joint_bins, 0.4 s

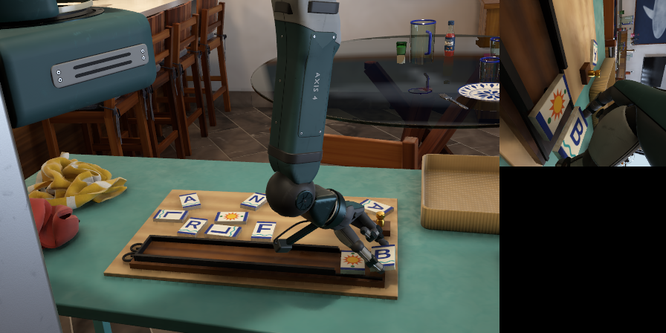R joints 19 93 97 -64 -56, 511 -171 53, 26 -61 -74, 92 39 0, 45, tips 15 6 124, 15 88 125, 6 44 67. Torso joints 943. Base. Camera -256 -573 590, 68 62 -39, 65 -76 -7

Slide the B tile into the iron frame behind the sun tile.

123 146 117 108 110 78 128 128 128 128 128 128 128 128 128 128 128 128 128
